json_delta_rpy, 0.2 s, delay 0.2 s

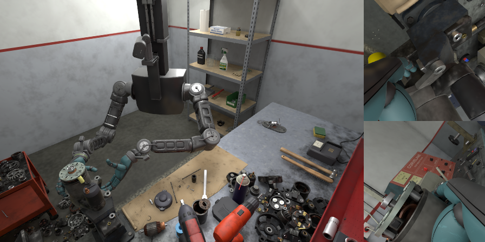R 712 -153 1161, 54 84 0, 84 -54 1, 96, tips 15 -23 117, 21 111 121, 4 111 122, -13 110 120. L 654 -91 1119, 74 -58 34, -26 21 94, 96, tips 15 36 106, 21 -130 107, 4 -130 108, -13 -131 104. Base. Camera 1123 343 1768, -82 -15 -56, -16 99 -2

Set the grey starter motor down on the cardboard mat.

{"right": {"thumb": {"thumb_x": -0.1, "thumb_y": 3.3, "thumb_z": 1.8}, "index": {"index_x": 0.0, "index_y": -2.5, "index_z": 1.4}, "middle": {"middle_x": 0.0, "middle_y": -3.4, "middle_z": 0.8}, "ring": {"ring_x": 0.0, "ring_y": -5.5, "ring_z": 0.2}}, "left": {"position": {"x": 3.0, "y": -2.1, "z": 0.1}}}
